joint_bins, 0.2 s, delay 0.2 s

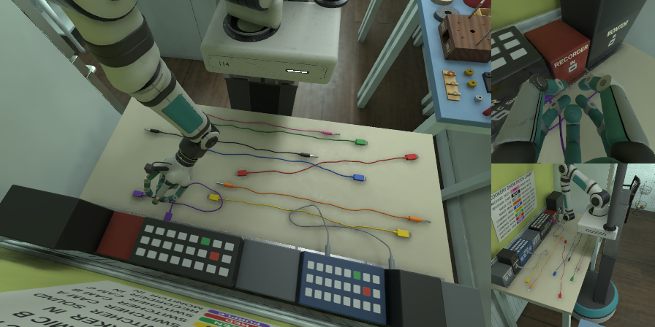R joints 19 58 135 18 -67 149, 476 -218 91, 64 -52 -57, -73 -16 -67, 25, tips 0 -28 146, 27 -9 147, 7 10 147, 12 -17 93, -12 -3 146. Torso joints 856. Base. Camera 598 126 735, -39 -15 -91, -21 97 -7

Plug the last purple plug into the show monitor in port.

118 130 119 166 138 128 40 128 128 128 128 128 128 128 128 128 128 128 128 128 128 128 128 128 128 128
